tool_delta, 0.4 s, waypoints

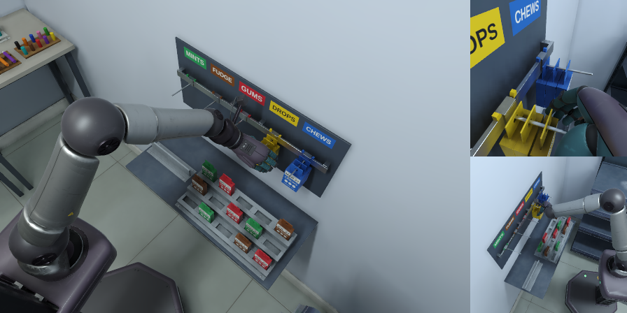R 125 826 571, 32 85 41, 78 1 -62, 68, tips 15 5 125, 21 88 125, 4 88 125, -12 88 122, -27 88 109. Base. Camera 1144, 4 83 56, 100 -4 0

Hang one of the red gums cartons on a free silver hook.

R498499490499501501499t500501500i500500500m500501500r500500500l499502499
